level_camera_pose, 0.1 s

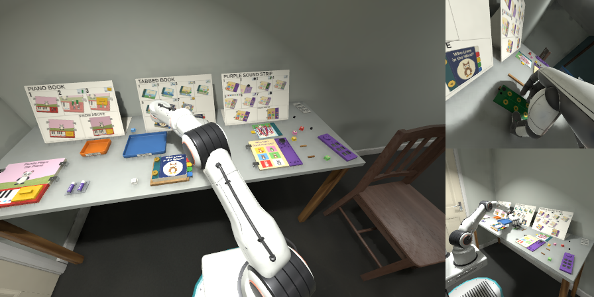R -99 628 695, 20 98 4, 96 -20 20, 32, tips 22 30 160, 22 104 162, 9 62 105, -14 57 94, -31 55 85. Base. Camera 639, 0 70 71, 100 0 0
R475657424520598504596480520032t500500500i500500500m500500500r500500500l500500500 B500500500

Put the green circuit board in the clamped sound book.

R475659424519598503596480520033t500499501
